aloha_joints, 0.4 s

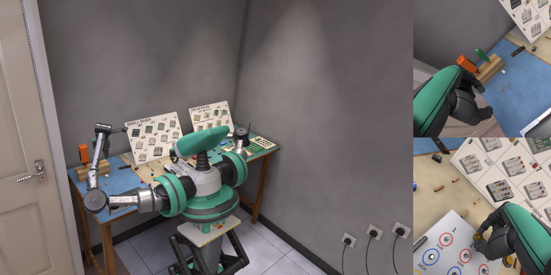R joints 125 56 -115 116 68 -53 56, 544 -155 48, 1 2 -100, 97 24 1, 5, tips 13 33 124, 16 59 126, 7 45 63, -10 42 56, -22 42 51. L joints 109 74 -55 107 90 -97 22, 473 328 289, -1 0 -100, -99 17 1, 18, tips 15 -24 125, 15 -70 125, 7 -43 74, -10 -40 66, -21 -39 60. Torso joints 187. Base. Camera -785 764 1065, 66 -60 -45, -63 -77 8
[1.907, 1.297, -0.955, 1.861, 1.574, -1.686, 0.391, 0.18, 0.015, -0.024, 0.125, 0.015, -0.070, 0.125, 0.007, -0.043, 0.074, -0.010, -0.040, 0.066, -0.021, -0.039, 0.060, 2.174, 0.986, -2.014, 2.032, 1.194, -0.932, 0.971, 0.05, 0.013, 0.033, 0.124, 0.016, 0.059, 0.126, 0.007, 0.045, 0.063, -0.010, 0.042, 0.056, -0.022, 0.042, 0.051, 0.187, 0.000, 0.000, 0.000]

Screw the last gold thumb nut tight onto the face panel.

[1.908, 1.299, -0.954, 1.863, 1.576, -1.686, 0.392, 0.18, 0.015, -0.024, 0.125, 0.015, -0.070, 0.125, 0.007, -0.044, 0.074, -0.010, -0.041, 0.066, -0.021, -0.039, 0.060, 2.169, 0.916, -1.994, 2.055, 1.089, -1.129, 1.335, 0.00, 0.018, 0.049, 0.119, 0.019, 0.043, 0.119, 0.007, 0.045, 0.063, -0.011, 0.043, 0.056, -0.021, 0.041, 0.052, 0.187, 0.000, 0.000, 0.000]
